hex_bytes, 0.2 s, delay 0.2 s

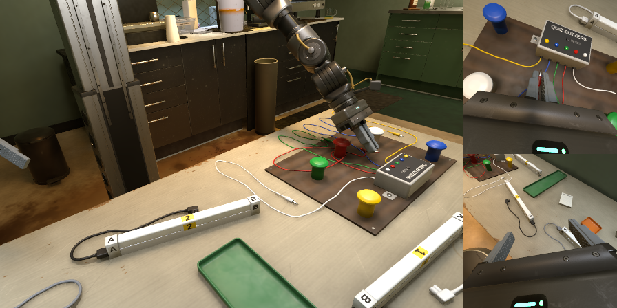R -390 221 366, 82 52 -24, -7 -33 -94, 110. L 348 361 634, 47 73 -50, -72 -1 -69, 7. Base. Camera 407, -2 50 87, 100 4 0

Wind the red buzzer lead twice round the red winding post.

80080080080080080000078E9777968087E6808FFF800800800
